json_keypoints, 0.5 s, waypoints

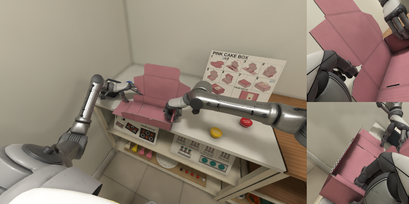R 564 118 905, 0 -2 -100, -5 100 -2, 15, tips 16 35 134, 24 64 134, 6 67 134, -11 66 131. L 624 403 907, 29 -43 -85, -53 67 -52, 97, tips 9 6 133, 24 -103 137, 7 -113 135, -11 -113 131. Base. Head 25 43. Camera 127 35 1433, 66 30 -69, 42 -91 0
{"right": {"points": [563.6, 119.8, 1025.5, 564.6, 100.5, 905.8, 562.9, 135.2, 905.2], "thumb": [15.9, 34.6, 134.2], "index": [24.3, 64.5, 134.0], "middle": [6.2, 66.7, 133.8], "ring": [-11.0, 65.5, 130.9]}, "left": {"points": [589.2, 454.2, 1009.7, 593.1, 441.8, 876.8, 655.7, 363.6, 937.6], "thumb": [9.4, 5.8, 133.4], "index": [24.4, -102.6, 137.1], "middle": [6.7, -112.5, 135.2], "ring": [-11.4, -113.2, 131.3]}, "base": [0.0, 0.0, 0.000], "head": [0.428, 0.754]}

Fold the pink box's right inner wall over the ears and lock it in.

{"right": {"points": [563.8, 133.9, 1026.4, 564.4, 112.4, 907.9, 563.4, 132.4, 906.0], "thumb": [20.1, 67.9, 120.0], "index": [22.5, 51.0, 128.8], "middle": [6.1, 60.8, 132.1], "ring": [-11.0, 62.0, 130.0]}, "left": {"points": [589.2, 454.4, 997.8, 594.8, 437.7, 865.5, 656.4, 361.6, 929.3], "thumb": [9.5, 6.8, 133.4], "index": [25.1, -101.3, 137.5], "middle": [6.9, -112.7, 135.1]}, "head": [0.426, 0.755]}
